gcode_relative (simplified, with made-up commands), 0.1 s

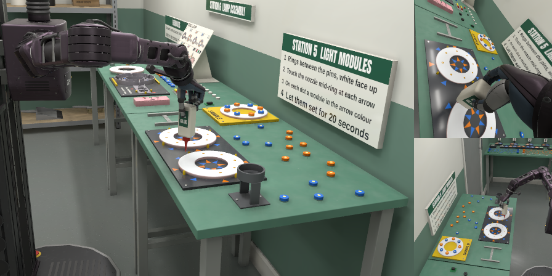R 470 -166 931, 0 0 -100, 64 77 0, 30, tips 13 17 104, 20 59 105, 5 60 106, -9 36 47, -18 35 43. Base. Camera 311 -1410 1303, 16 93 -34, 99 -16 4

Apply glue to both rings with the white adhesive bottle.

G91 G1 X0.9 Y-5.3 Z-2.4 A0.0 B0.0 C0.0 S15.4
